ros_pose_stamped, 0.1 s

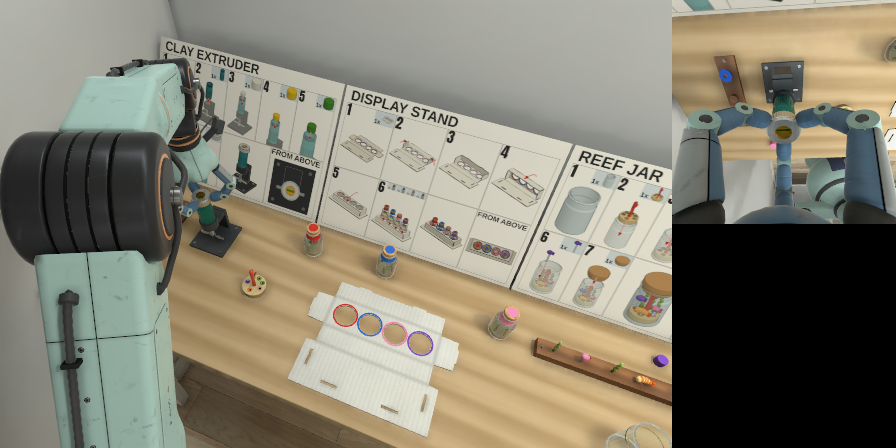R 442 283 128, -1 0 -100, -51 -86 0, 31, tips 0 -24 132, 20 11 132, -20 11 132. Base. Camera 42 -145 755, 57 22 -79, 40 -92 4
pose: {position: {x: 0.4420, y: 0.2835, z: 0.1283}, orientation: {x: 0.964, y: -0.265, z: -0.002, w: 0.001}}
gripper: {position: 0.0306}
thumb: {thumb_x: 0.0000, thumb_y: -0.0240, thumb_z: 0.1319}
index: {index_x: 0.0204, index_y: 0.0108, index_z: 0.1318}
middle: {middle_x: -0.0198, middle_y: 0.0113, middle_z: 0.1318}
base: {forward: 0.0000, left: 0.0000, turn_left: 0.000}

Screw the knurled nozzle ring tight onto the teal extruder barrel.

pose: {position: {x: 0.4419, y: 0.2835, z: 0.1293}, orientation: {x: 0.938, y: -0.347, z: -0.002, w: 0.000}}
gripper: {position: 0.0169}
thumb: {thumb_x: 0.0000, thumb_y: -0.0236, thumb_z: 0.1319}
index: {index_x: 0.0194, index_y: 0.0098, index_z: 0.1313}
middle: {middle_x: -0.0188, middle_y: 0.0108, middle_z: 0.1313}
